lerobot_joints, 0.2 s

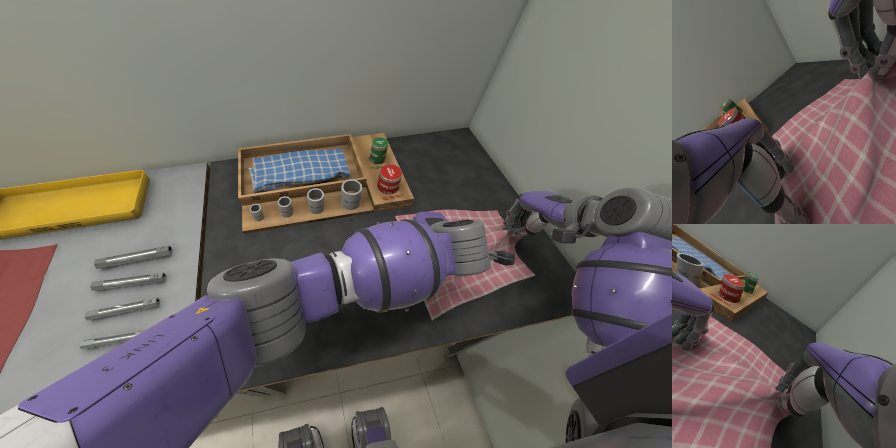R joints 10 20 39 111 38 -80 -21, 363 -448 62, 0 0 -100, 100 -9 0, 0, tips 15 44 123, 21 57 127, 3 56 126, -13 55 122. L joints 64 -21 -89 63 7 -76 78, 386 -271 14, 1 -1 -100, -97 23 -2, 44, tips 15 6 125, 21 -54 125, 4 -54 125, -13 -55 121. Torso joints 479. Base. Head -11 56. Camera 130 -13 557, 55 -11 -83, -20 -98 0
{"right_j1.pos": 10.2, "right_j2.pos": 20.1, "right_j3.pos": 38.9, "right_j4.pos": 111.1, "right_j5.pos": 37.9, "right_j6.pos": -79.7, "right_j7.pos": -21.1, "right_grip.pos": 0, "right_thumb_x.pos": 15.2, "right_thumb_y.pos": 44.0, "right_thumb_z.pos": 123.2, "right_index_x.pos": 21.5, "right_index_y.pos": 57.3, "right_index_z.pos": 126.6, "right_middle_x.pos": 3.4, "right_middle_y.pos": 55.5, "right_middle_z.pos": 126.0, "right_ring_x.pos": -12.6, "right_ring_y.pos": 54.9, "right_ring_z.pos": 121.9, "left_j1.pos": 63.6, "left_j2.pos": -21.3, "left_j3.pos": -88.9, "left_j4.pos": 62.7, "left_j5.pos": 6.6, "left_j6.pos": -75.8, "left_j7.pos": 78.0, "left_grip.pos": 46, "left_thumb_x.pos": 14.9, "left_thumb_y.pos": 5.7, "left_thumb_z.pos": 124.6, "left_index_x.pos": 21.1, "left_index_y.pos": -53.6, "left_index_z.pos": 124.8, "left_middle_x.pos": 3.6, "left_middle_y.pos": -53.9, "left_middle_z.pos": 124.6, "left_ring_x.pos": -12.9, "left_ring_y.pos": -54.7, "left_ring_z.pos": 121.5, "t1.pos": 479.3, "forward.pos": 0.0, "left.pos": 0.0, "turn_left.pos": 0.0, "pan.pos": -11.5, "tilt.pos": 56.2}

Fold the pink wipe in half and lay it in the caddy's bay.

{"right_j1.pos": 10.3, "right_j2.pos": 20.2, "right_j3.pos": 38.9, "right_j4.pos": 111.0, "right_j5.pos": 38.0, "right_j6.pos": -79.7, "right_j7.pos": -21.2, "right_grip.pos": 0, "right_thumb_x.pos": 16.6, "right_thumb_y.pos": 47.4, "right_thumb_z.pos": 122.2, "right_index_x.pos": 21.1, "right_index_y.pos": 54.4, "right_index_z.pos": 125.7, "right_middle_x.pos": 3.5, "right_middle_y.pos": 54.5, "right_middle_z.pos": 125.6, "right_ring_x.pos": -12.6, "right_ring_y.pos": 54.9, "right_ring_z.pos": 122.0, "left_j1.pos": 63.3, "left_j2.pos": -21.6, "left_j3.pos": -89.3, "left_j4.pos": 61.6, "left_j5.pos": 6.4, "left_j6.pos": -75.0, "left_j7.pos": 78.1, "left_grip.pos": 46, "left_thumb_x.pos": 15.3, "left_thumb_y.pos": 4.6, "left_thumb_z.pos": 124.8, "left_index_x.pos": 20.8, "left_index_y.pos": -53.6, "left_index_z.pos": 125.3, "left_middle_x.pos": 3.6, "left_middle_y.pos": -54.7, "left_middle_z.pos": 125.1, "left_ring_x.pos": -12.9, "left_ring_y.pos": -54.6, "left_ring_z.pos": 121.5, "t1.pos": 478.9, "forward.pos": 0.2, "left.pos": -0.1, "turn_left.pos": 0.0, "pan.pos": -11.5, "tilt.pos": 56.2}
